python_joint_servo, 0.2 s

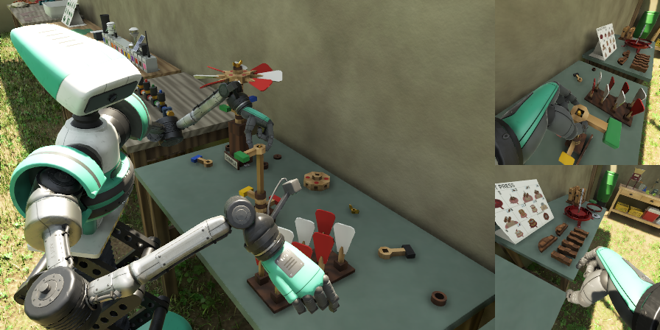R joints 68 68 -40 97 -128 80 -102, 608 -417 1044, 32 26 -91, 64 -77 0, 32, tips 15 14 124, 16 79 126, 6 43 74, -10 40 66, -21 39 60. L joints 30 52 2 119 78 -78 40, 492 218 1032, -3 -61 -79, -100 5 0, 20, tips 16 -21 124, 16 -68 125, 7 -45 63, -10 -43 56, -22 -42 51. Torso joints 221. Base. Camera 518 -984 1629, -5 88 -48, 100 4 -3
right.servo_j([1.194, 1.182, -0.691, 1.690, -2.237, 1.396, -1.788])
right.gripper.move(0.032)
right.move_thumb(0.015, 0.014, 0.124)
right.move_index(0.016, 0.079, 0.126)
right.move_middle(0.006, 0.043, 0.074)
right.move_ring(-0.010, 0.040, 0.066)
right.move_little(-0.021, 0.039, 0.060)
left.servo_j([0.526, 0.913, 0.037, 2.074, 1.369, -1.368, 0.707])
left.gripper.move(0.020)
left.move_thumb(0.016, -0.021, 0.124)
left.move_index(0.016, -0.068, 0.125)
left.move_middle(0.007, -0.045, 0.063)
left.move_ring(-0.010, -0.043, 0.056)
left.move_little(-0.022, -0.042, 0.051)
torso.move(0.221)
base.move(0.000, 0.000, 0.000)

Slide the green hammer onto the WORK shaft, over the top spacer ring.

right.move_index(0.016, 0.080, 0.126)
right.move_middle(0.006, 0.044, 0.073)
left.servo_j([0.471, 0.902, 0.045, 2.077, 1.349, -1.337, 0.681])
left.gripper.move(0.005)
left.move_thumb(0.018, -0.044, 0.118)
left.move_index(0.019, -0.047, 0.118)
left.move_little(-0.021, -0.041, 0.051)
